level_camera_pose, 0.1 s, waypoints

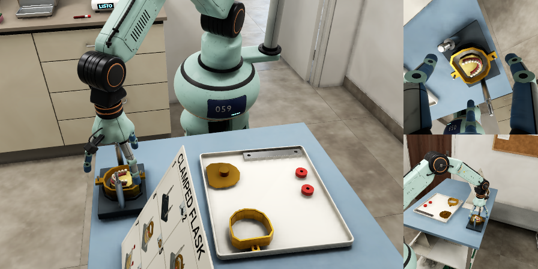R -208 591 686, 0 100 1, -65 0 76, 138, tips 0 -76 148, 67 39 148, -67 39 148. Base. Camera 693, -1 59 81, 100 1 0
R448648422500600501435500576138t500500500i500500500m500500500 B500500500

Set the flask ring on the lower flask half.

R448648421500600500434500575142t500494498i504502498m496502499
